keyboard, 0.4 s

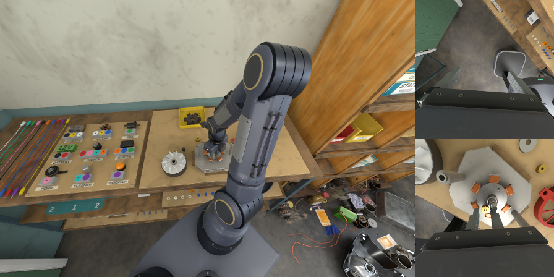R 37 642 401, 0 100 1, 71 0 71, 25. L -564 412 -113, 0 100 0, 73 0 68, 110. Base. Head -43 52. Camera 739, 0 79 61, 100 0 0

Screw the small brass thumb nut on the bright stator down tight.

R> d1 f12 w1
